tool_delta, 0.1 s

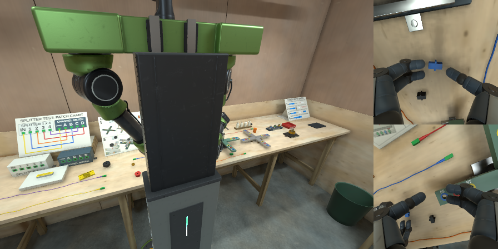R 168 641 1087, -13 96 26, 99 12 5, 35, tips 0 -27 129, 12 26 131, -12 26 131. L 45 707 986, -1 100 2, -12 -2 99, 36, tips 0 27 129, 12 -26 130, -12 -26 131. Base. Camera 1543, 1 42 91, 100 -1 0

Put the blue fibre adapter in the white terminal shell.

R500500500500500500501t500500500i500500500m500500500 L500499516500500501499t500500500i500500500m500500500 B500500500
